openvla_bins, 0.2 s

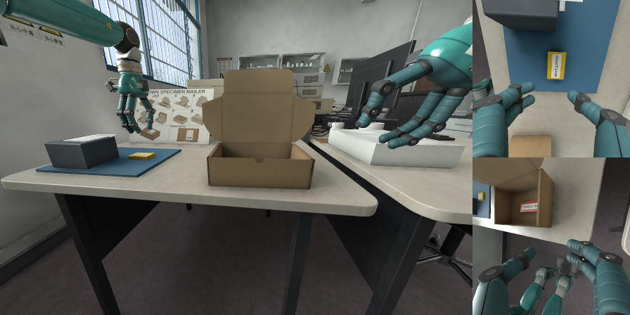R 248 -49 271, -48 73 50, 88 44 20, 48, tips 0 -33 146, 12 33 147, -12 32 147. L -298 -98 498, 1 95 32, 13 -32 94, 50, tips 0 34 145, 12 -33 146, -12 -33 147. Base. Head 7 18. Camera 183, 0 -95 -31

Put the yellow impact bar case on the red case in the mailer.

128 128 128 128 128 128 98 128 128 128 128 128 128 128 128 128 111 126 139 127 129 129 103 128 128 128 128 128 128 128 128 128 128 128 128 128 128
